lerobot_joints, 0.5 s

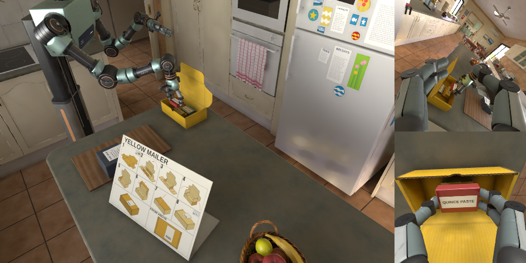R joints 34 -7 74 -2 -103 -130, 601 -168 110, 7 7 -99, -68 74 0, 64, tips 0 -44 145, 12 38 147, -12 38 147. L joints 5 16 131 57 -56 102, 540 115 392, 72 -68 -11, -50 -63 60, 42, tips 0 30 145, 12 -29 147, -12 -29 146. Torso joints 878. Base. Camera 817 -1467 942, -7 78 -63, 100 5 -4
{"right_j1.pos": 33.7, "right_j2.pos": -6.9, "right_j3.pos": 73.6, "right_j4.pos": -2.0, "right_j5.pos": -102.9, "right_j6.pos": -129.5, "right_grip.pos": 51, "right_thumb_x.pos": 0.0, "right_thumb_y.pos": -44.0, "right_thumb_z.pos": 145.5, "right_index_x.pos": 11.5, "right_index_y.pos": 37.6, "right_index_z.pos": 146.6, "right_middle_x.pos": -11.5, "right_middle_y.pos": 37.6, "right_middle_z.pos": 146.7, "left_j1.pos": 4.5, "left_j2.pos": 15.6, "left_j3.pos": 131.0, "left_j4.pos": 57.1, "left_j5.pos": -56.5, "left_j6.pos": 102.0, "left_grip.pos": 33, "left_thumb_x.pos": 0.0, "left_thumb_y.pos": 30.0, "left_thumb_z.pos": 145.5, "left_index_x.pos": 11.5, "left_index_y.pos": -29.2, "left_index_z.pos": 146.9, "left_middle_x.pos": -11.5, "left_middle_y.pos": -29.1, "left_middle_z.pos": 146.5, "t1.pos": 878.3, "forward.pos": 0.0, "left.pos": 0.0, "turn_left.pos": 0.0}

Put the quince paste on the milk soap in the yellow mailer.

{"right_j1.pos": 45.2, "right_j2.pos": -10.0, "right_j3.pos": 53.3, "right_j4.pos": -3.5, "right_j5.pos": -93.8, "right_j6.pos": -125.5, "right_grip.pos": 40, "right_thumb_x.pos": 0.0, "right_thumb_y.pos": -26.4, "right_thumb_z.pos": 143.5, "right_index_x.pos": 11.5, "right_index_y.pos": 23.1, "right_index_z.pos": 144.6, "right_middle_x.pos": -11.5, "right_middle_y.pos": 23.1, "right_middle_z.pos": 144.6, "left_j1.pos": 4.4, "left_j2.pos": 15.6, "left_j3.pos": 131.2, "left_j4.pos": 57.1, "left_j5.pos": -56.5, "left_j6.pos": 102.1, "left_grip.pos": 33, "left_thumb_x.pos": 0.0, "left_thumb_y.pos": 29.9, "left_thumb_z.pos": 145.5, "left_index_x.pos": 11.5, "left_index_y.pos": -29.3, "left_index_z.pos": 147.0, "left_middle_x.pos": -11.5, "left_middle_y.pos": -29.7, "left_middle_z.pos": 146.5, "t1.pos": 878.3, "forward.pos": 0.0, "left.pos": -0.1, "turn_left.pos": 0.0}
